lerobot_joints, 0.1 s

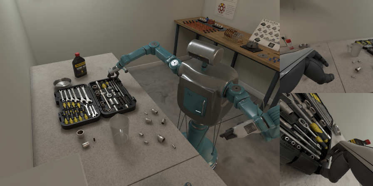R joints 69 107 -68 97 64 -48 34, 402 -694 889, -9 -24 -97, 86 -51 4, 2, tips 18 33 106, 19 57 108, 7 44 64. L joints 86 62 -16 81 96 -101 27, 519 394 1143, -6 -61 -79, -100 9 0, 17, tips 15 -24 124, 15 -70 126, 7 -43 74. Torso joints 192. Base. Camera 1230 618 1807, -54 -62 -57, -76 65 1
{"right_j1.pos": 68.7, "right_j2.pos": 107.2, "right_j3.pos": -68.1, "right_j4.pos": 97.3, "right_j5.pos": 63.7, "right_j6.pos": -48.1, "right_j7.pos": 33.6, "right_grip.pos": 2, "right_thumb_x.pos": 17.6, "right_thumb_y.pos": 33.4, "right_thumb_z.pos": 106.1, "right_index_x.pos": 18.5, "right_index_y.pos": 57.1, "right_index_z.pos": 108.5, "right_middle_x.pos": 6.6, "right_middle_y.pos": 44.5, "right_middle_z.pos": 64.3, "left_j1.pos": 86.1, "left_j2.pos": 62.1, "left_j3.pos": -15.9, "left_j4.pos": 80.6, "left_j5.pos": 96.5, "left_j6.pos": -101.3, "left_j7.pos": 26.8, "left_grip.pos": 18, "left_thumb_x.pos": 14.9, "left_thumb_y.pos": -24.4, "left_thumb_z.pos": 124.4, "left_index_x.pos": 15.0, "left_index_y.pos": -69.6, "left_index_z.pos": 125.6, "left_middle_x.pos": 6.6, "left_middle_y.pos": -43.0, "left_middle_z.pos": 73.8, "t1.pos": 191.9, "forward.pos": 0.0, "left.pos": 0.0, "turn_left.pos": 0.0}

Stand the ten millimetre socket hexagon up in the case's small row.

{"right_j1.pos": 68.7, "right_j2.pos": 107.2, "right_j3.pos": -68.1, "right_j4.pos": 97.3, "right_j5.pos": 63.6, "right_j6.pos": -48.1, "right_j7.pos": 33.7, "right_grip.pos": 1, "right_thumb_x.pos": 17.6, "right_thumb_y.pos": 33.4, "right_thumb_z.pos": 107.1, "right_index_x.pos": 18.5, "right_index_y.pos": 56.1, "right_index_z.pos": 108.5, "right_middle_x.pos": 6.6, "right_middle_y.pos": 44.5, "right_middle_z.pos": 64.2, "left_j1.pos": 86.1, "left_j2.pos": 62.1, "left_j3.pos": -15.9, "left_j4.pos": 80.6, "left_j5.pos": 96.5, "left_j6.pos": -101.3, "left_j7.pos": 26.8, "left_grip.pos": 17, "left_thumb_x.pos": 15.0, "left_thumb_y.pos": -24.9, "left_thumb_z.pos": 124.4, "left_index_x.pos": 15.0, "left_index_y.pos": -68.9, "left_index_z.pos": 125.5, "left_middle_x.pos": 6.6, "left_middle_y.pos": -43.1, "left_middle_z.pos": 74.0, "t1.pos": 191.9, "forward.pos": 0.0, "left.pos": 0.0, "turn_left.pos": 0.0}
